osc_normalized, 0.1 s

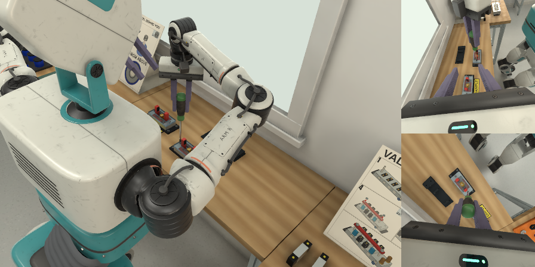R 430 69 189, 0 0 -100, -61 79 0, 29. L 452 243 238, 10 -76 -64, -99 -8 -7, 60. Base. Camera -213 -504 844, 60 45 -66, 64 -77 6

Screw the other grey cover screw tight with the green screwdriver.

[0.000, 0.000, 0.000, 0.000, 0.000, -0.277, 1.00, 0.000, 0.000, 0.000, 0.000, 0.000, 0.000, 0.06, 0.000, 0.000, 0.000]
